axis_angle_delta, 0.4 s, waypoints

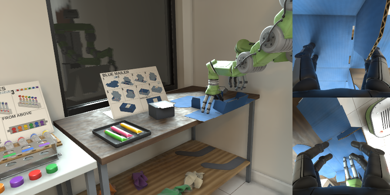R 531 -211 117, 11 2 -99, -88 47 -8, 54, tips 18 -38 145, 18 32 143, -18 32 143, -18 -32 143. L 569 -16 14, 1 0 -100, 1 100 0, 126, tips 18 75 146, 18 -75 146, -18 -74 147, -18 74 147. Base. Camera -193 1085 426, 77 -59 -24, -62 -78 -7

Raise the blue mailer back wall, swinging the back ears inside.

right position: 7.9 -1.4 -0.3; rotation: 0.16 -0.21 -0.96 36.7; gripper: 4.7; thumb: 0.1 0.6 0.1; index: 0.0 -0.1 0.3; middle: 0.0 -0.1 0.3; ring: 0.0 0.1 0.4
left position: -0.7 0.3 -2.2; rotation: 0.46 0.88 -0.06 0.7; gripper: 11.9; thumb: -0.1 -1.7 0.5; index: 0.0 1.7 0.5; middle: 0.0 0.5 0.2; ring: 0.0 -0.6 0.1
base: 0.0 0.0 0.0
